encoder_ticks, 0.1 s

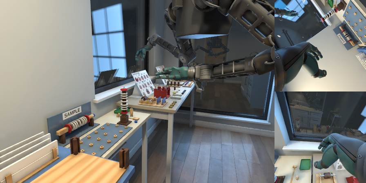R joints -32 18 77 114 59 -77 8, 197 -686 481, 30 20 -93, 61 -79 3, 47, tips 15 17 125, 24 80 126, 6 80 125, -10 40 66. L joints -44 35 -57 125 -126 -45 21, 188 42 430, 97 23 -2, -23 97 -1, 45, tips 15 -17 124, 24 -77 126, 7 -77 125, -10 -40 66. Torso joints 673. Base. Camera 414 939 557, -12 -97 -22, -99 12 0
1683,2252,2919,3340,2714,1175,2134,47,15,17,125,24,80,126,6,80,125,-10,40,66,1549,2441,1396,3470,616,1536,2287,45,15,-17,124,24,-77,126,7,-77,125,-10,-40,66,673,0,0,2048

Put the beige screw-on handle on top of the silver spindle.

1689,2217,2852,3326,2669,1233,2086,43,15,18,125,24,76,126,6,76,125,-10,40,66,1549,2442,1396,3470,616,1537,2287,45,15,-17,124,24,-77,126,7,-77,125,-10,-40,66,673,0,0,2048
